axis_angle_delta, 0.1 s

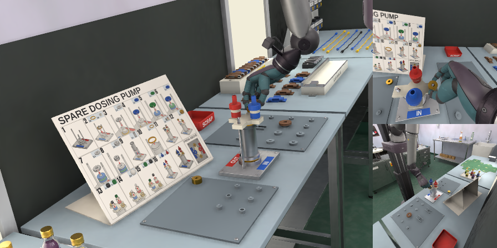R 489 -48 965, 21 43 -88, 90 -44 0, 13, tips 13 25 124, 16 62 125, 6 44 63, -10 42 56, -22 41 51. Base. Camera -13 1120 1369, 50 -80 -32, -86 -49 -13

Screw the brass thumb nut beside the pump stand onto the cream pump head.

position: -0.3 0.1 0.0; rotation: -0.02 0.01 -1.00 25.0; gripper: 0.0; thumb: 0.4 1.3 -0.3; index: 0.1 -1.1 -0.3; ring: 0.0 0.2 -0.1; little: 0.0 0.1 -0.1
base: 0.0 0.0 0.0
